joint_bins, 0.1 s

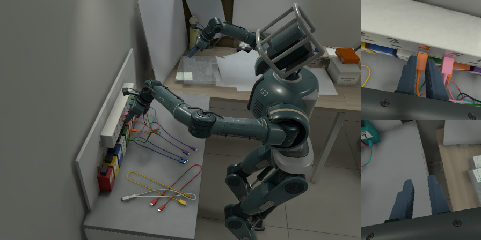R joints 36 79 -11 116 75 -86 28, 459 -408 262, 57 0 -82, 0 -100 1, 22. L joints 100 15 -102 64 74 -66 55, 680 89 202, 56 3 -83, 1 -100 -3, 15. Torso joints 383. Base. Camera 319 1189 1175, 9 -75 -65, -99 -13 2

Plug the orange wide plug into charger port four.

129 127 127 127 127 128 128 51 127 126 129 122 129 129 124 0 128 128 128 128
